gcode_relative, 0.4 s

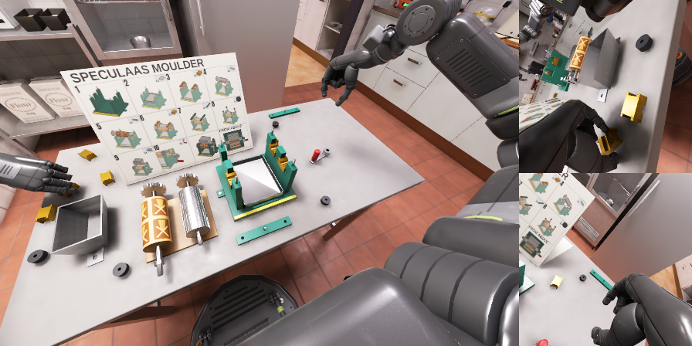R 484 -432 1012, 0 0 -100, 99 16 0, 23, tips 15 20 125, 15 73 126, 6 44 74, -10 40 66, -21 40 59. L 587 339 816, 27 -19 -94, 59 80 0, 20, tips 15 -22 125, 15 -72 126, 6 -43 74, -10 -40 66, -21 -39 60. Base. Camera 140 -34 1267, 53 -29 -80, -40 -91 6

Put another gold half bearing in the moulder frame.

T1 G91 G1 X0.0 Y0.0 Z0.0 A0.0 B0.0 C0.0 S23.7
T2 G91 G1 X0.0 Y0.0 Z0.0 A0.0 B0.0 C0.0 S7.0
T2 M100 (thumb) 0.1 -4.4 0.0
T2 M100 (index) 0.1 4.4 0.1
